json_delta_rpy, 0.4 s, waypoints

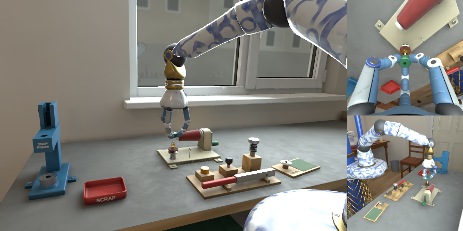R 625 -76 105, 0 0 -100, -100 -2 0, 20, tips 0 -19 145, 15 9 145, -16 9 145. Base. Camera 58 356 325, 78 -59 -22, -60 -80 3

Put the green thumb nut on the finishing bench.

{"arm": {"position": {"x": -12.4, "y": 68.8, "z": 4.4}, "rotation": {"roll": 0.0, "pitch": 0.1, "yaw": 0.0}, "grip": 0.04, "thumb": {"thumb_x": 0.0, "thumb_y": 18.5, "thumb_z": -9.6}, "index": {"index_x": -21.5, "index_y": -16.2, "index_z": -15.0}, "middle": {"middle_x": 22.3, "middle_y": -12.7, "middle_z": -14.5}}, "base": {"forward": -0.1, "left": -0.2, "turn_left": 0.0}}
